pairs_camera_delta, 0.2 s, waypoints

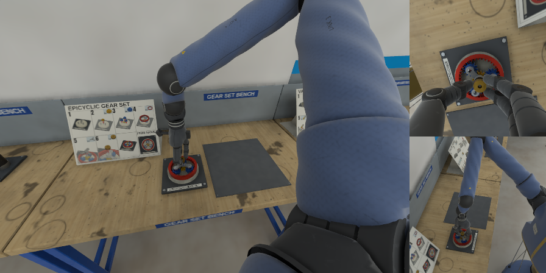R -105 100 685, 0 80 60, 10 -60 80, 21, tips 0 -21 177, 15 20 178, -15 24 178. Head -33 37. Camera 588, 0 -80 -60

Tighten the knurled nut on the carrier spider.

position x=-1 y=+0 z=+2 rotation rx=-0.1 ry=+19.1 rz=+14.4 grip=-17 thumb thumb_x=+0 thumb_y=+7 thumb_z=-3 index index_x=+0 index_y=-3 index_z=-2 middle middle_x=+0 middle_y=-6 middle_z=-1
